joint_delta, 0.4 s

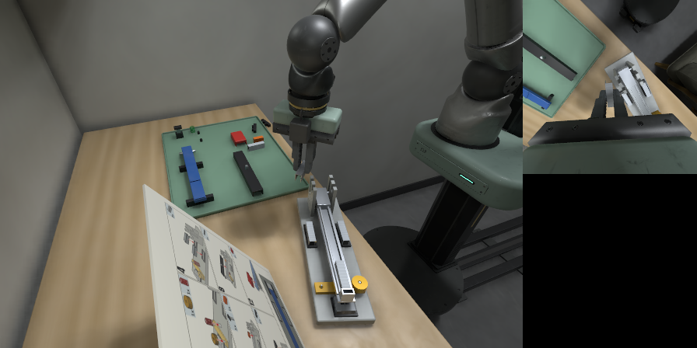R joints 2 29 10 95 -6 56 -34, 573 53 135, 0 0 -100, -70 72 0, 12. Torso joints 486. Camera 801 447 469, -26 -74 -62, -94 35 -2

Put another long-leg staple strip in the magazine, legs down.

R417545548438464521466497
